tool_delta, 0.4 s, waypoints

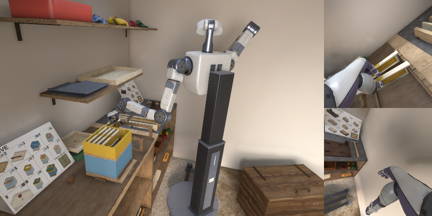R 535 373 1938, 0 100 0, -50 0 86, 96, tips 15 -12 123, 21 106 124, 4 106 125, -13 107 122, -28 104 102. L -345 693 1401, 0 100 0, 97 0 -25, 2, tips 15 -35 124, 16 -59 125, 7 -44 66, -10 -41 59, -21 -41 53. Base. Camera 835, 2 36 93, 100 -5 0

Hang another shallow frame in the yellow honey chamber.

R500500500 L490506435500500500498t501492498i501509497m500500500r500499499l500500500 B500500500
